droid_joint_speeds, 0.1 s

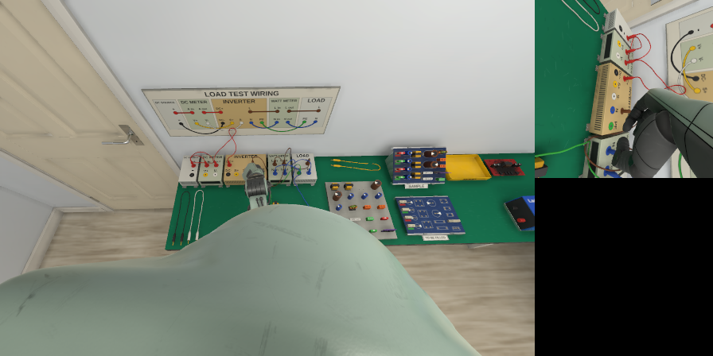R joints -24 -7 106 -4 -55 -52, 532 158 148, 47 -38 -80, 47 87 -14, 4, tips 23 40 129, 24 73 130, 8 52 89, -14 48 80. Torso joints 839. Base. Head 15 61. Camera 93 17 1001, 46 12 -88, 26 -97 0

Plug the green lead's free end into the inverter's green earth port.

[0.27, 0.02, 0.09, 0.70, -0.58, -0.42, 0.97, 0.000, 0.000, 0.000, 0.000, 0.000, 0.000, 0.000, 0.000, 0.000, 0.000, 0.000, 0.000, 0.000, 0.000, 0.000, 0.00, 0.00, 0.00]
